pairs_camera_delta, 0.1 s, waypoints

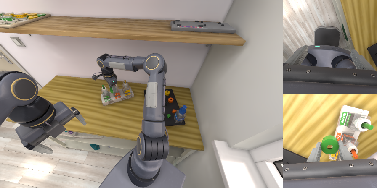R -211 -37 760, 0 69 73, -64 -56 53, 42. L -258 143 359, 0 68 74, 59 -59 55, 110. Base. Head -54 47. Camera 730, 0 -68 -74

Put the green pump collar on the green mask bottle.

R: position x=-46 y=-32 z=+7 rotation rx=+0.5 ry=-6.2 rz=-6.8 grip=-5 | L: position x=+1 y=+0 z=+0 | base forward=+0 left=+0 turn_left=+0.0 | head pan=+0.1 tilt=+0.0
